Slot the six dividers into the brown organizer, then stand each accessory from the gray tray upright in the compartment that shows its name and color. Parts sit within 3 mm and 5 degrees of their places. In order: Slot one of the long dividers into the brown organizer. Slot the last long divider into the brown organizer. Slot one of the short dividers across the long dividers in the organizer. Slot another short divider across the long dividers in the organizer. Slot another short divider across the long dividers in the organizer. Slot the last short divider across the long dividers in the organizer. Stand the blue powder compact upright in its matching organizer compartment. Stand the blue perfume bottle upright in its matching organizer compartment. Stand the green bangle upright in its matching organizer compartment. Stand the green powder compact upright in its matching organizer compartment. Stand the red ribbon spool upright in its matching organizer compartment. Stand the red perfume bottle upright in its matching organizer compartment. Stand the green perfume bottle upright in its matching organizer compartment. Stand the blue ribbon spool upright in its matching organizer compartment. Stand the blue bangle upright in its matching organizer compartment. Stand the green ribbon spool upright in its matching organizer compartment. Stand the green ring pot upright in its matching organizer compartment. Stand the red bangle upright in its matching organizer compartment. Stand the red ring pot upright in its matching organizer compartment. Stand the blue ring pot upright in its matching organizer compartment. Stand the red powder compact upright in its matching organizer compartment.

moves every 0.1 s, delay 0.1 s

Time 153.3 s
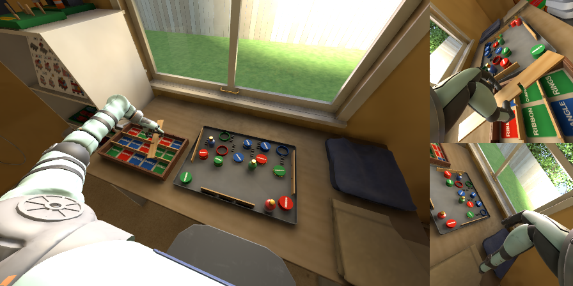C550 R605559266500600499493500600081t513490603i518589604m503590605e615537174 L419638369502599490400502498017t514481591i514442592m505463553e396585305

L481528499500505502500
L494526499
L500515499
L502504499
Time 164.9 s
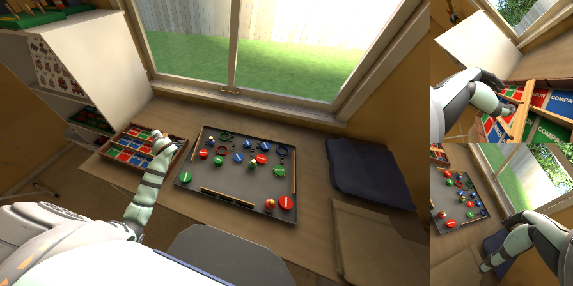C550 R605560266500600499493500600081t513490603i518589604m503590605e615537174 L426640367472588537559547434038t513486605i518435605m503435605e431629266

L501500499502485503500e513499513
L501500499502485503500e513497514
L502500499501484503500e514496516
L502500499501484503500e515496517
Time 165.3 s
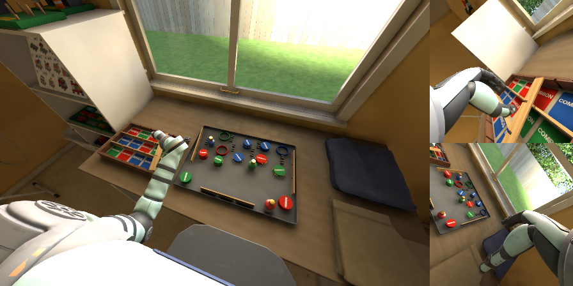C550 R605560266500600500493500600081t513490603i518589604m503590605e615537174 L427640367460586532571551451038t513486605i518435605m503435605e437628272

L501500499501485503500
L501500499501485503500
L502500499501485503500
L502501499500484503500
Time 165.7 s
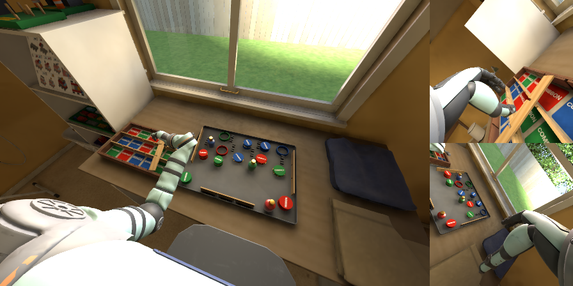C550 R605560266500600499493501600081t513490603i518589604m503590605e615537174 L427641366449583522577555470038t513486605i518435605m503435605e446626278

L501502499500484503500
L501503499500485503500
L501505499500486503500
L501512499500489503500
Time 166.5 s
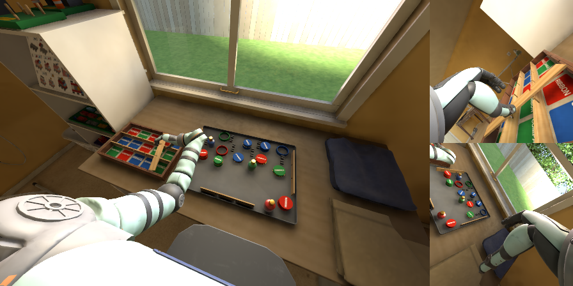C550 R605560266500600499493501600081t513490603i518589604m503590605e615537173 L428648365439579504579561496038t513486605i518435605m503435605e458619289

hold
hold
hold
L498500500
L497500500
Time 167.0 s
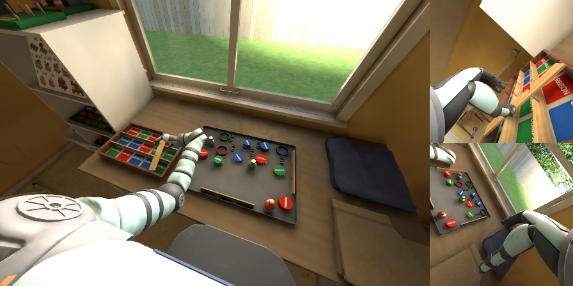C550 R605560266500600499493500600081t513490603i518589604m503590605e615537174 L428647365439579504579561496038t513486605i518435605m503435605e458619289

hold
hold
hold
L496503499
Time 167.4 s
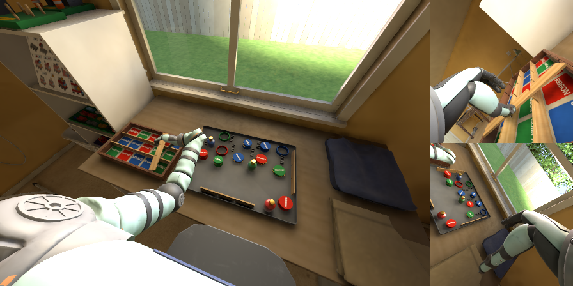C550 R605560266500600499493500600081t513490603i518589604m503590605e615537174 L428648365439579504579561496038t513486605i518435605m503435605e458619289

L492506499500501500500
L490509500
L489511500
L489512500
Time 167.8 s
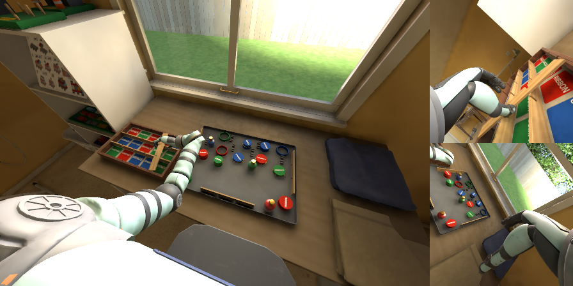C550 R605560266500600499493500600081t513490603i518589604m503590605e615537174 L424652365439579504579561495038t513486605i518435605m503435605e456620289

L490511500
L492508500
L494505500
L496502499
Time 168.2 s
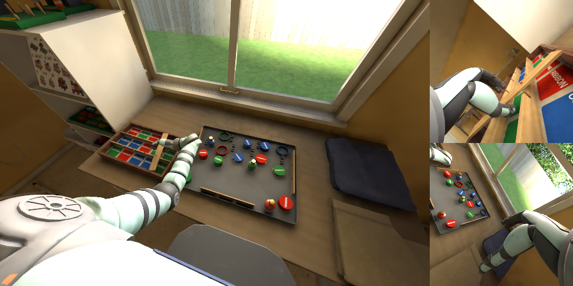C550 R605560266500600499493500600081t513490603i518589604m503590605e615537174 L421656365439579504579561495038t513486605i518435605m503435605e454620290

L498500499
hold
Lt500497500i500503500m500503500
Lt500492500i500508500m500509500
Lt500496500i500505500m500504500
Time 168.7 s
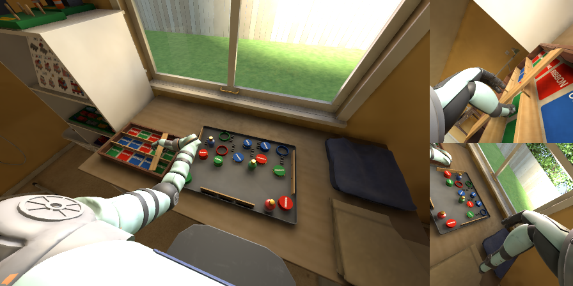C550 R605560266500600499493500600081t513490603i518589604m503590605e615537174 L421656365439579504579561495032t513483605i518438605m503438605e454620290

Lt500494499
Lt500499500i500502500m500502500
Lt500496500i500505500m500505500
Lm500505500
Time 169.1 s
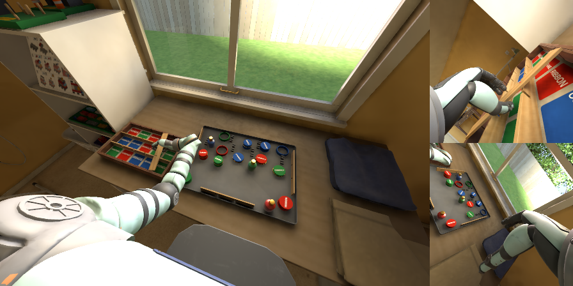C550 R605560266500600499493501600081t513490603i518589604m503590605e615537174 L421656365439579504579561495023t513479604i518443605m503443605e454620290

Lt500496500i500504500m500504500
Lt500496499i500503499m500502499
Lt500499500i500501500m500502500
Lt500498500i500502500m500501500
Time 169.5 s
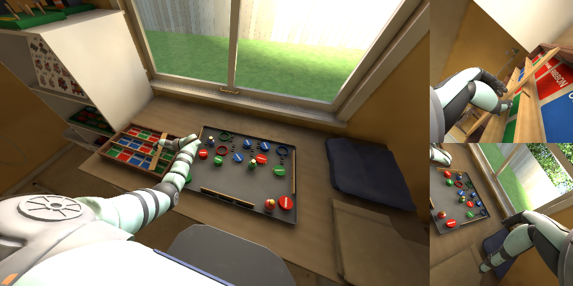C550 R605560266500600499493501600081t513490603i518589604m503590605e615537174 L421656365439579504579561495015t513475604i517447605m503446605e454620290

L499497500t500495498i500504499m500502499
L499495500t500497500i500504500m500504500
L499494499t500497500i500504500m500504500
L499494499m500504501
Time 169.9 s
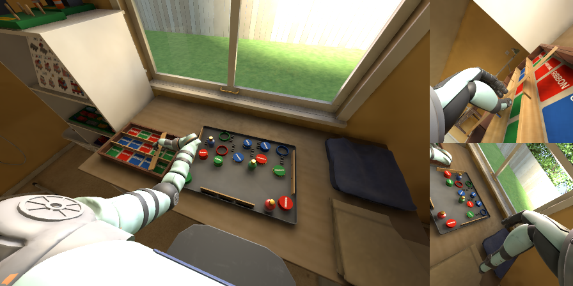C550 R605560266500600499493501600081t513490603i518589604m503590605e615537174 L421655365439579504579561495009t513472604i517451605m503450605e454620290

L499494499t500497500i500504500m500505500
L499494499i500504500m500505500
L499495500i500504500m500506499
L499496500t500502500i500504500m500500499
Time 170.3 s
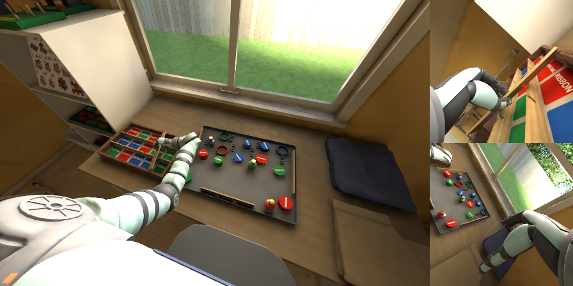C550 R605560266500600499493500600081t513490603i518589604m503590605e615537174 L421653365439579504579561495004t513471604i518454605m503455606e454620289

Lt500496499i500502499m500501499
L499497499500500499500t501489497i500505498m500502499e496501500
L498493499500500493500t501485495i499506496m500504498
L497488500499500486500t501488496i499507497
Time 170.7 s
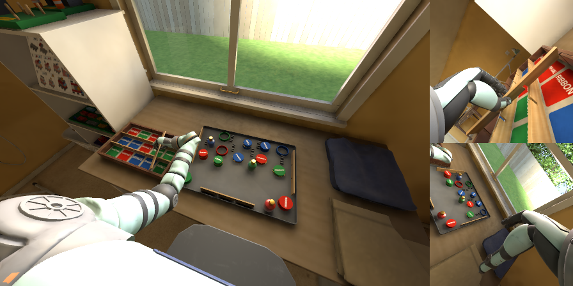C550 R605560266500600499493501600081t513490603i518589604m503590605e615537174 L421651365443582504582558495001t513468604i518455605m503455605e453621288

L497486500499500483500t501489496i499508497m501506498
L497487499499500483500i500509497m501505498
L497487499499500483500
L497486500498500483500
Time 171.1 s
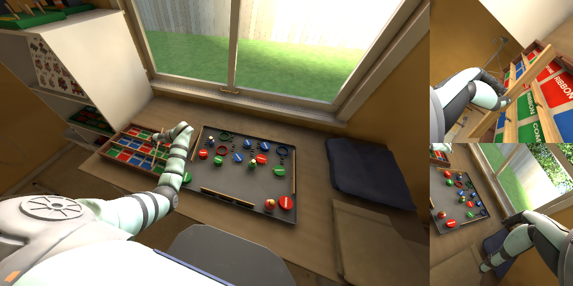C550 R605559266500600499493500600081t513490603i518589604m503590605e615537174 L421647365463593503592538494000t513468604i518455605m504456605e453621288

L497487500498500483500
L497487500499500483500
L497487499499500483500
L497488499499500484500
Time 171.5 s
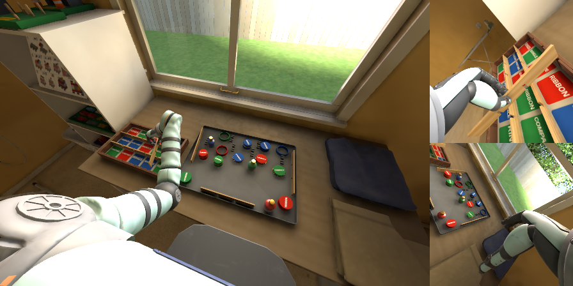C550 R605559266500600499493501600081t513490603i518589604m503590605e615537174 L421641365491600501599509493000t514468604i518455605m504456605e456618291

L497492499499500491500
hold
L499499500
hold
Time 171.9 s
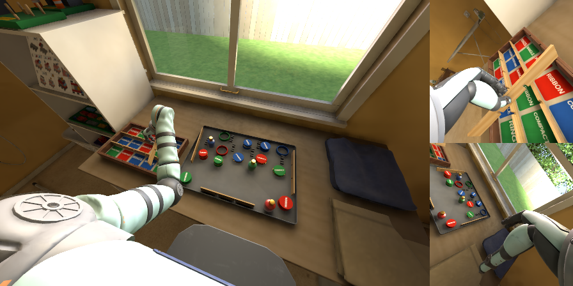C550 R605559266500600499493501600081t513490603i518589604m503590605e615537174 L420640365500600500600500493000t514468604i518455605m504456605e457617293

L497499500
L487498503501504500500e486502501
L476499507502509500500e474504500
L469499510502512501500e468505499
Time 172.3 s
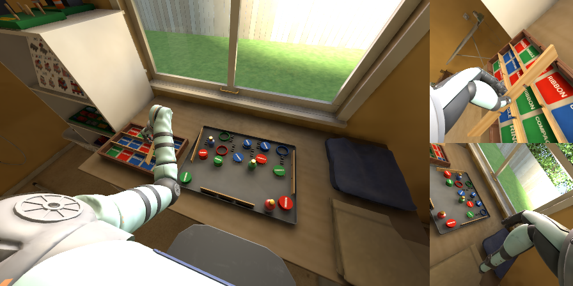C550 R605560266500600499493500600081t513490603i518589604m503590605e615537174 L415640367499600501599501487000t514468604i518455605m504456605e451618293

L464499512502513501500e464504500
L460500513503513500500e461501500
L458500514503513500500
L459502514503510501500
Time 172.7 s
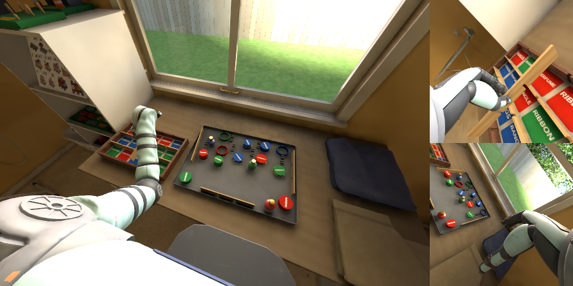C550 R605559266500600500493500600081t513490603i518589604m503590605e615537174 L399640373499600505595503468000t514468604i518455605m504456605e435618293

L462506512502507500500
L472511509501504500500
L482514506501502500500
L491509502
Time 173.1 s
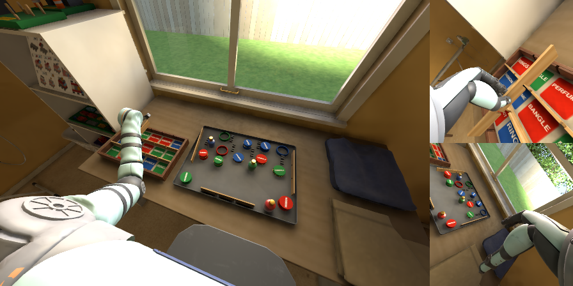C550 R605559266500600499493500600081t513490603i518589604m503590605e615537174 L386645378499600506592504461000t514468604i518455605m504456605e425616294

hold
hold
hold
hold
Lm500506497
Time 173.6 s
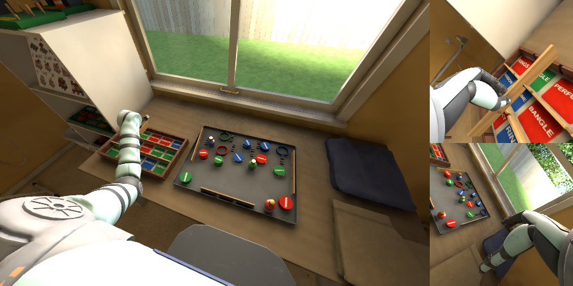C550 R605560266500600499493501600081t513490603i518589604m503590605e615537174 L386646378499600506592504461000t514468604i518455605m504456605e424616294

hold
L501499499
hold
hold
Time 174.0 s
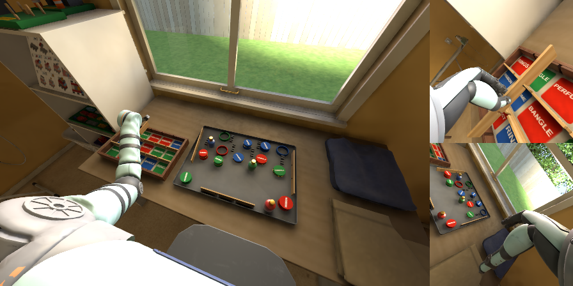C550 R605560266500600499493501600081t513490603i518589604m503590605e615537174 L386646378499600506592504461000t514468604i518455605m504456605e424616294

hold
L499502500501501500500
L499506500501502500500
L499505500501502500500
L499503499
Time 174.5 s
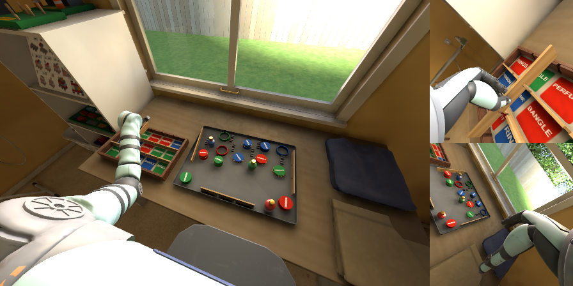C550 R605560266500600499493501600081t513490603i518589604m503590605e615537174 L386648378499600507591504460000t514468604i518455605m504456605e424616293

L500502499
L500503499
L500504499
L500504499
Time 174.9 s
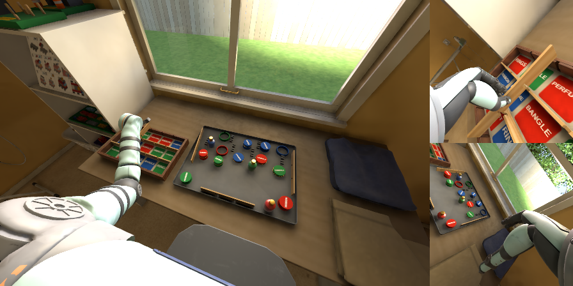C550 R605560266500600499493501600081t513490603i518589604m503590605e615537174 L386650378499600508591504459000t514468604i518455605m504456605e423617292

L500502499
hold
hold
L499499499
L499501499499500500500
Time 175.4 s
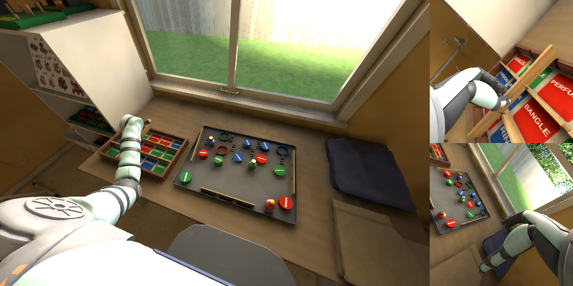C550 R605560266500600499493501600081t513490603i518589604m503590605e615537174 L386651378499600508591504459000t514468604i518455605m504456605e423617292

L499502499
L499502499498500501500
L500502499
L500502500498500501500
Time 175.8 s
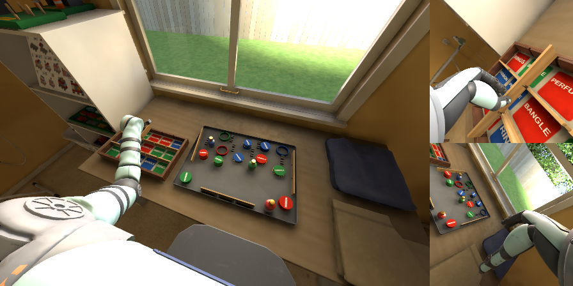C550 R605560266500600499493501600081t513490603i518589604m503590605e615537174 L386652378498600506591504459000t514468604i518455605m504456605e423616292

L499502500498500501500
L500502500498500501500
L502502499
L501502500499500500500
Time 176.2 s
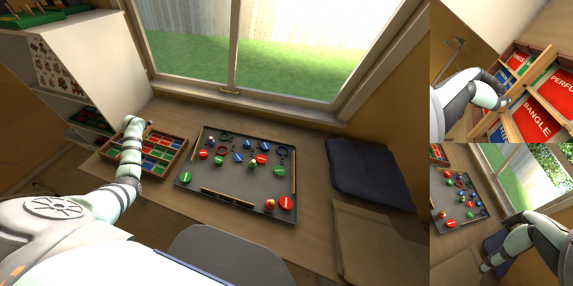C550 R605560266500600499493501600081t513490603i518589604m503590605e615537174 L386654378497600502591504459000t514468604i518455605m504456605e424616294

L499502500499500500500
L499503500499500500500
L500504500
L500504500
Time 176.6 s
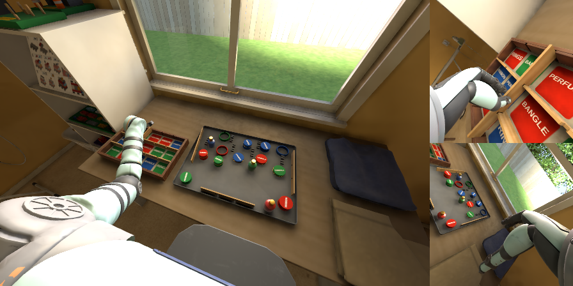C550 R605560266500600499493501600081t513490603i518589604m503590605e615537174 L386656378496600501591504459000t514468604i518455605m504456605e424615295

L500504499
L500503499
L500503499
L499503500
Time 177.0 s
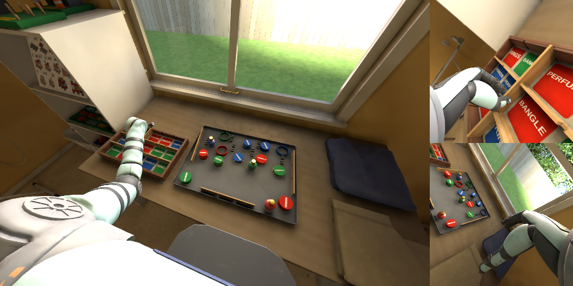C550 R605560266500600499493501600081t513490603i518589604m503590605e615537174 L386658378496600501591504459000t514468604i518455605m504456605e423615294

Lt501492497i499506497m500505497
L500500499t500497499i500502499m500502499
L500499499t500501500i500499500m500499500
Lt500501500i500498500m500498500
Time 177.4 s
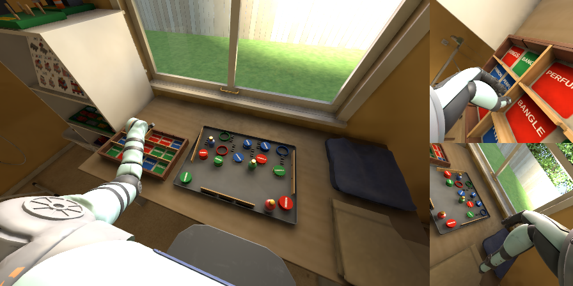C550 R605560266500600499493501600081t513490603i518589604m503590605e615537174 L386659378496600501591504459001t514469604i518455605m504456605e423615295

Lt500502500i500498500m500498500
Lt500502500i500498500m500497500
Lt500504500i500496500m500496500
Lt500503500i500495500m500494500
Lt500501500
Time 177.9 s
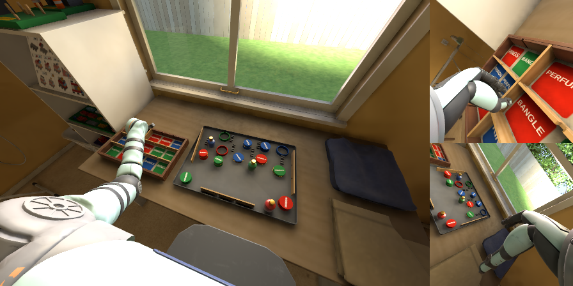C550 R605560266500600499493501600081t513490603i518589604m503590605e615537174 L386659378497600501591504459008t513472604i518452605m504452605e423615295

Lt499500500i500497500
hold
hold
L500485499e498500500
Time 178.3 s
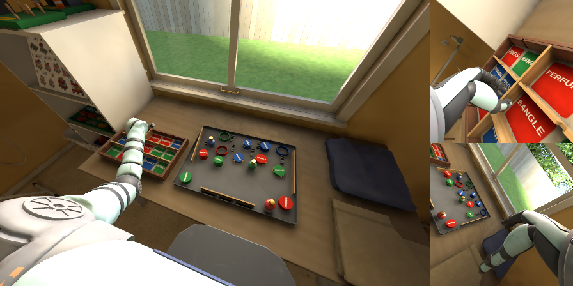C550 R605560266500600499493501600081t513490603i518589604m503590605e615537174 L386659378496600501591504459013t513474604i518447605m504448605e423615295

L504474497500501500500
L518476488500505500500
L533483479500509500500
L541489474499512500500
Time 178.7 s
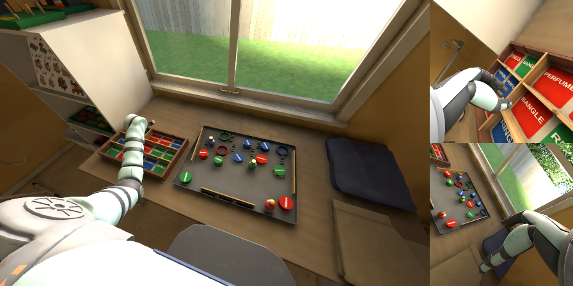C550 R605559266500600499493501600081t513490603i518589604m503590605e615537173 L394650374496600502588504452014t513474604i518447605m504448605e427620289

L544494472499513499500e517519468
L544496472499514499500e508516466
L545498472499515499500e495512466
L545500472499516499500e490508467
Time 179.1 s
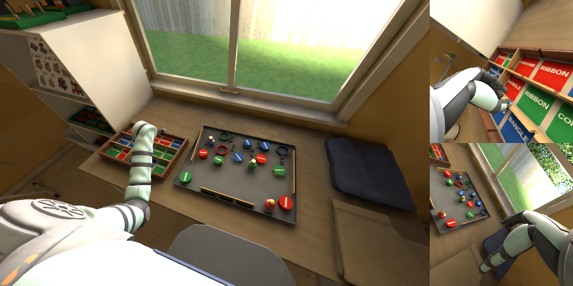C550 R605559266500600499493501600081t513490603i518589604m503590605e615537174 L410648364497600502578503437014t513474604i518447605m504448605e431625278

L545500472499517499500e487506470
L545500472499518499500e492505472
L545500471499518499500e499505474
L545500472499518498500e497503477
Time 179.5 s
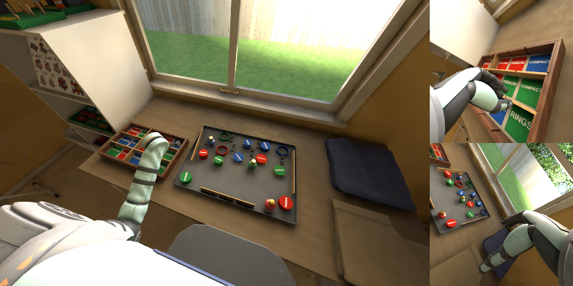C550 R605560266500600499493501600081t513490603i518589604m503590605e615537174 L430648352497600502559503419014t513474604i518447605m504448605e427628265

L544500473499518498500e491500482
L543500473499518499500e492500485
L543500472499518499500e497501486
L543500473499518499500e501501487
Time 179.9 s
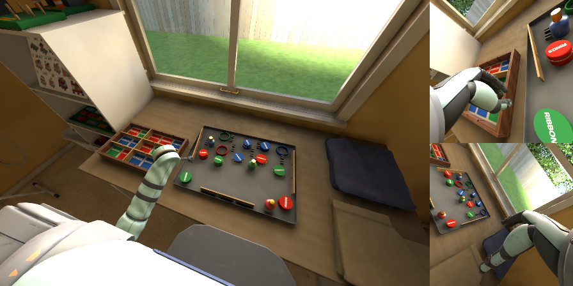C550 R605560266500600499493501600081t513490603i518589604m503590605e615537174 L450648340498600502536502407014t513474604i518447605m504448605e425629257

L544500473499518499500e503500490
L545499472499518499500e503501492
L545500472499518499500e505501494
L545500472499517499500e507501496
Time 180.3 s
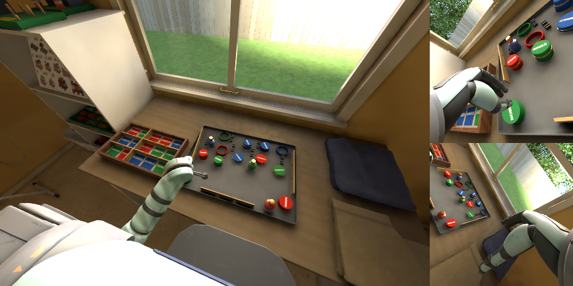C550 R605560266500600499493501600081t513490603i518589604m503590605e615537174 L472648327499600501506502400014t513474604i518447605m504448605e426630251

L545500472499517499500e504500504
L545500473499516499500e502500511
L544501473499515499500e508501509
L542502474499514499500e509501511
